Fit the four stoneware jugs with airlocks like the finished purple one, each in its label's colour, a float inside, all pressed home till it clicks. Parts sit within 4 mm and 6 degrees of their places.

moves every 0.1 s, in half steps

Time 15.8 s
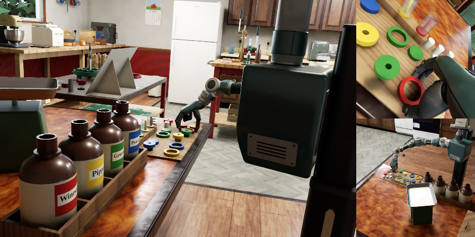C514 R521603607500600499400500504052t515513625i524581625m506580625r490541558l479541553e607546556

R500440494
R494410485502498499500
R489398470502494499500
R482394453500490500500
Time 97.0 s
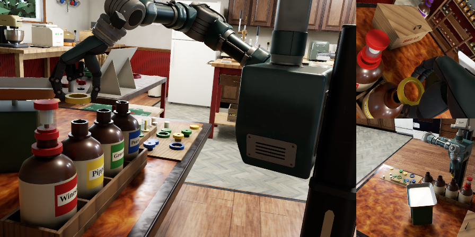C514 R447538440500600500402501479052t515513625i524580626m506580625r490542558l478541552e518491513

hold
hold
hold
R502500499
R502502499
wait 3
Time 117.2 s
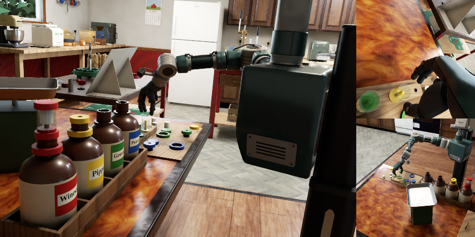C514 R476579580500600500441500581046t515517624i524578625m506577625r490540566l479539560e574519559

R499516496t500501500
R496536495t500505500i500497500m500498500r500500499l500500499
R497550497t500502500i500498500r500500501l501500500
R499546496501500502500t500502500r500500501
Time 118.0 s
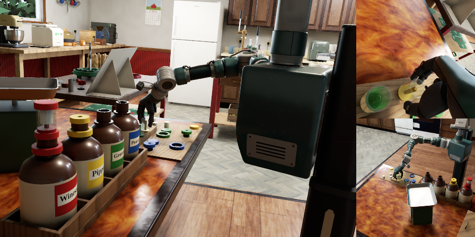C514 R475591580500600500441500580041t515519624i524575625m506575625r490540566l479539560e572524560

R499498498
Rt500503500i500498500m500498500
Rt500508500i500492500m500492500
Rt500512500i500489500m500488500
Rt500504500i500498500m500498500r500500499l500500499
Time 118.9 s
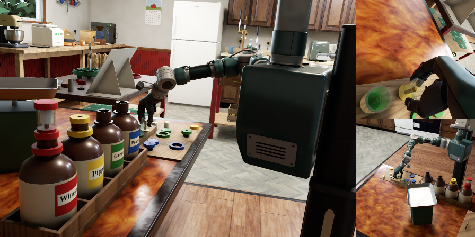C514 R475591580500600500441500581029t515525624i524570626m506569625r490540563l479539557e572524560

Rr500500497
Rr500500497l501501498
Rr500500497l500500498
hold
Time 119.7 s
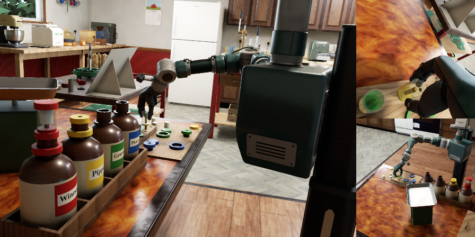C514 R475581580500600500440500580029t515524625i524569626m506568625r490541557l479540552e573521559

R486392465502488499500e500460494
R479396446500480500500e495464493
R475406428500476500500r499502499l500501500e488464492
R472418416500474500500e481466490
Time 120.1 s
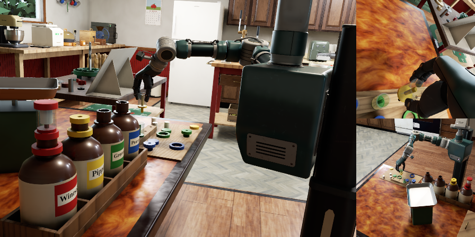C514 R471561568500600501430499571029t515524625i524569626m506568625r490543556l478542551e573513558

R468430405500474500500
R466438400499474498500
R465446398499474498500
R466450393500474500500e459470483
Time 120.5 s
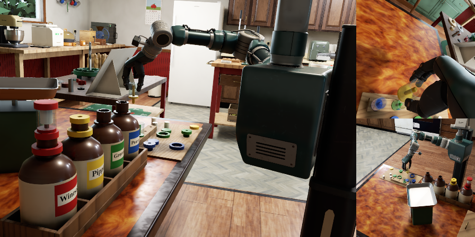C514 R464549548500600500418500557029t515524625i524569626m506568625r490543556l478542551e566507555

R467458391500474500500e459470482
R466460389500474500500e455472479
R466464389498476501500e452476475
R468468388498476501500e451478474
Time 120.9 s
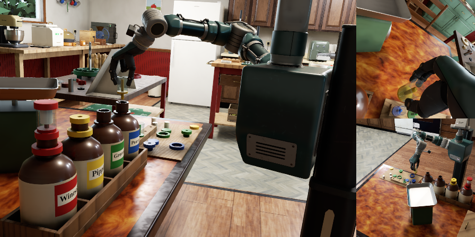C514 R457541526500600500409500542029t515524625i524569626m506568625r490543556l478542551e557501551

R469470385500474500500e449480472
R471472385500474500500e447480469
R473474384500474500500e446480465
R473476384498474501500e447482462
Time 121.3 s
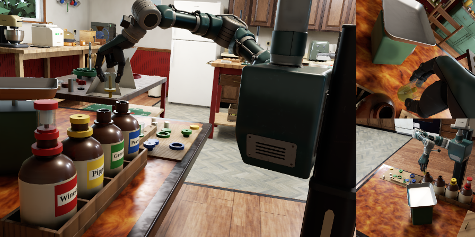C514 R452536503500600501403500525029t515524625i524569626m506568625r490543556l478542551e546496544

R475480383498474501500e446484459
R477482383500474500500e444486455
R480484381500474500500e445488452
R482484380500474500500e447488450
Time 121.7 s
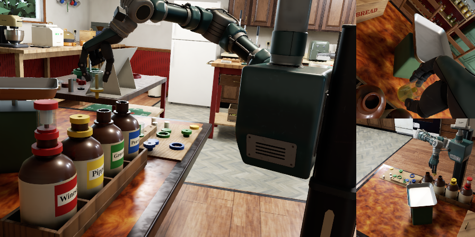C514 R447533480500600500400500507029t515524625i524569626m506568625r490543556l478542551e535493534

R487486381498474501500e448490447
R490488380498476501500
R499490379500476500500
R504492381500474500500
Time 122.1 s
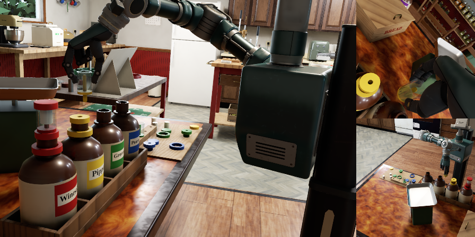C514 R446530455500600501401500489029t515524625i524569626m506568625r490543556l478542551e525490523

R511494393500478500500
R514498413498484501500e477490457
R513498444e487492473
R509498473e493498488
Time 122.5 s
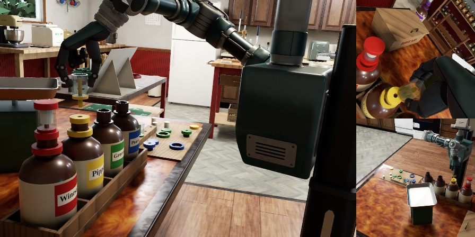C514 R448530440500600500402500479029t515524625i524569626m506568625r490543556l478542551e520489514

Re497502499
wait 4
R502500499
hold
hold
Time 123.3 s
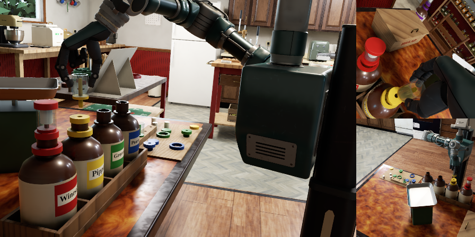C514 R448530440500600500402500480029t515524625i524569626m506568625r490543556l478542551e520489514

hold
R499510498498498501500
R499520498
R499526498498500501500
R501522497
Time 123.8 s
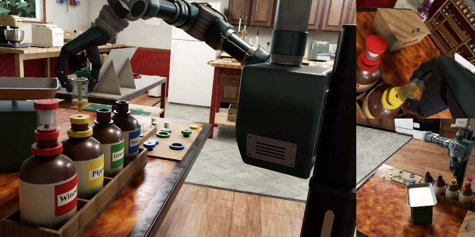C514 R448533440500600499402500479029t515524625i524569626m506568625r490543556l478542551e519491515

R501520497
R501520497
R501522497
R501524497
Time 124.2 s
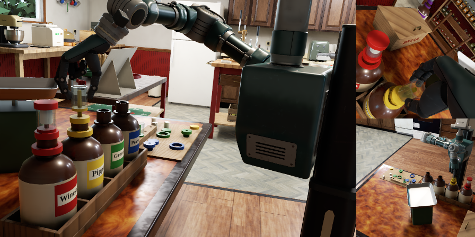C514 R448537440500600499402499479029t515524625i524569626m506568625r490543556l478542551e518492515

R503520497
R501516497t500508499i500496499m500497499
R501508497t500503500i500499500m500499500
Rt500499500i500501500m500501500
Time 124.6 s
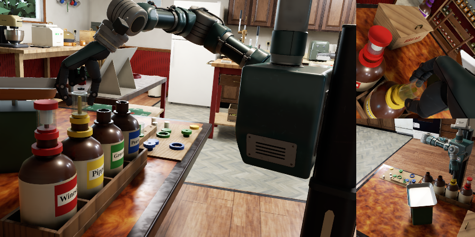C514 R448541440500600499402499479030t515524625i524569626m506568625r490543556l478542551e518494516

Rt500499500i500502500m500502500
Rt500498500i500502500m500502500
Rt500498500i500503500m500503500
Rt500495500i500505500m500505500r500499501l500499501
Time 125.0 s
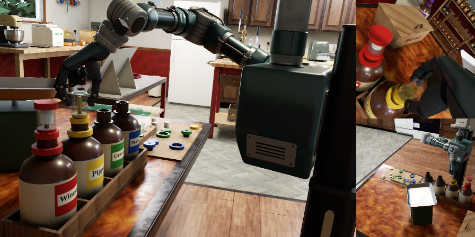C514 R448541440500600499402499479035t515522625i524572626m506571626r490543556l478542551e518494516

Rt500497500i500503500r500499502l500500503
Rr500498506l500499504
Rr500499504l501497504
R502496499r500497504l501498504
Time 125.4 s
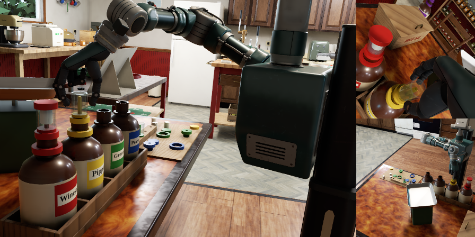C514 R448541440500600499402499479041t515519625i524575626m506575625r490541561l478540555e518494516

R501476497r500498503l501499503
R501456497504500499500t500505500i500496500m500497500r500500505l501500503e509476490
R502454499t500507500i500493500m500495500r500501503
R504466500t500507500i500493500m500495500
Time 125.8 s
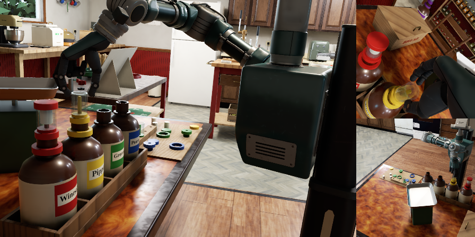C514 R448534440500600500402500479034t515523625i524571626m506572626r490540566l479539559e519490514

R503482501t500506500i500494500m500495500
Rt500501500i500498500m500497500
Rt501506498i499496499m500497499l500500499
Rt500503500m500498500l500500501
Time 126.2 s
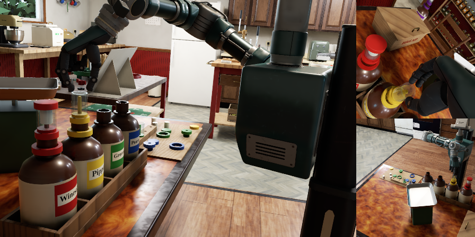C514 R448532440500600500402500479023t515528625i524566626m506568625r490540566l479539559e519490514

Rt500501500m500499500l500500501
Rt500504499i500498499m500498499r500501499l500500499
Rt500501500i501499500m500498500r500501500l500500499
Rt500502500i500501501m500499500
Rt500505499i500499500m500498500r500500499l501500499
R501500497t500499500i500500501m500498500r500499501l501500501
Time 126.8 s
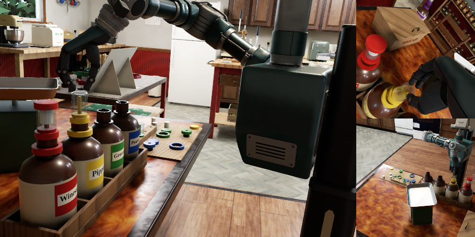C514 R448532440500600500402500479014t515534624i524562625m506564625r490541565l479539559e519490514

R501504497
R501508497r500500501l500500501
R501514497i500500499
R501518497
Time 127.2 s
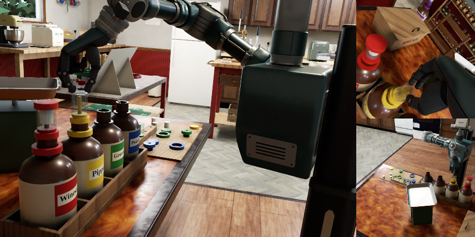C514 R448533440500600500402500479017t515531624i524563625m506563625r490540566l479539560e519490514

R502526499
R502532499
R504540499t500501500i500502501m500501501
R504546499t500505499i500500501m500499500r500500499l500500499
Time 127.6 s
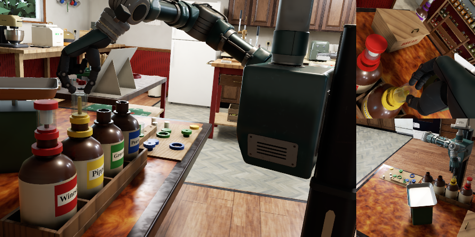C514 R448534440497600499402497479016t515531624i524562624m506562624r490540566l479539560e519491515

R504546499t501509498i500499500m500498500r500500497l501500497
hold
Rr500500497l501500497
R502546499r500500497l501500497
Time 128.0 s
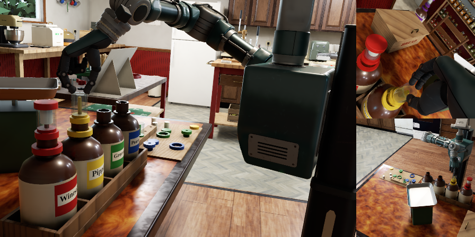C514 R448534440497600499402497479015t515532624i524562624m506562624r490540563l479539556e519491515

hold
R502532499r500500497l500500498
R502506499
R506484515t501506499i500499501m500499500l500500499e513488506
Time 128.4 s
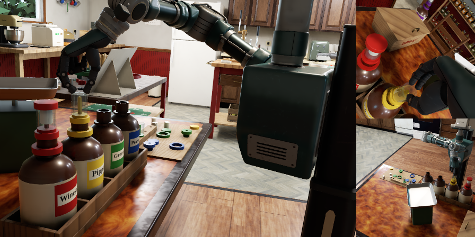C514 R448534440500600500402499479014t515533624i524563624m506561624r490540560l479539554e519491515

R513464544t500500499i500503501m500503501r500500502l500500502
R521460578500504500500t499491501i500507501m500508501r500501505l500500504
R527484599501510502500t499487501i500508500m500509501l500499503
R527510610500514500500i500505500r500501503l500500502e556512573
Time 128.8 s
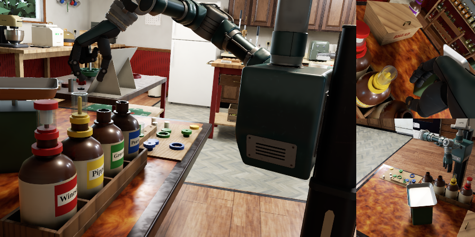C514 R452529457499600500401499483029t515526624i524569625m506569625r490541564l479539557e526490524

R525524610502514499500r500500502l500500502e558518572
R524528608502514499500e558524568
R526530608502514499500l500500502e559530565
R524532608500514500500e564532561
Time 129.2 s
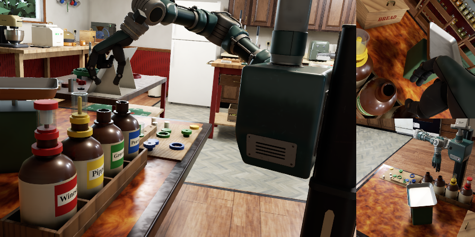C514 R456535480500600500400500493032t515523624i524570625m506571625r491540566l478539559e538495538

R524532607500512500500e564532555
R524534607502512499500e564534549
R525536606502514499500e562538545
R525536604502514499500e563536540
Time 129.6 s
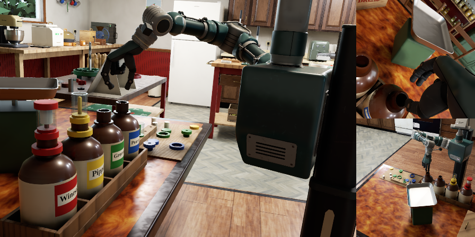C514 R461542502500600500400500502033t515523624i524570625m506571625r491540566l478539560e551501549

R525538604500514500500e562534534
R523536605500514500500
R524540607502514499500
R523540605502514499500
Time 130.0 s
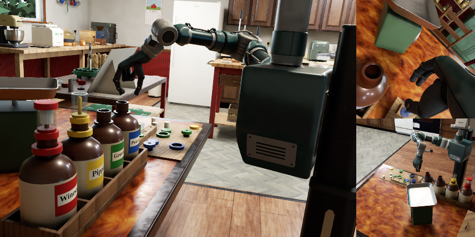C514 R466550524500600500401500512033t515523624i524570625m506571625r491540566l478539560e564509555

R525540604500514500500
R525540604500514500500e551530515
R525540604502514499500e547528512
R522542603502512499500e540524508
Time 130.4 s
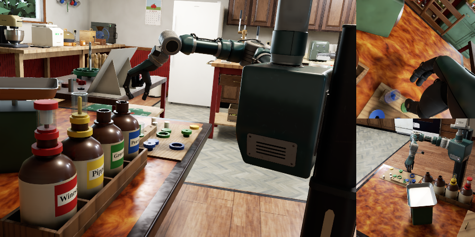C514 R470558546500600500402500522033t515523624i524570625m506571625r491540566l478539560e574515559

R522544603500512500500
R522544603500514500500
R524544602500514500500
R524544602503514501500
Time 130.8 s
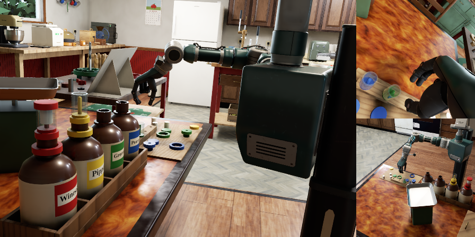C514 R475567568500600499405500530033t515523624i524570625m506571625r491540566l478539560e580520560

R524544602503514501500e518516502
R523546600500514500500
R523546600500514500500
R523550600500514500500
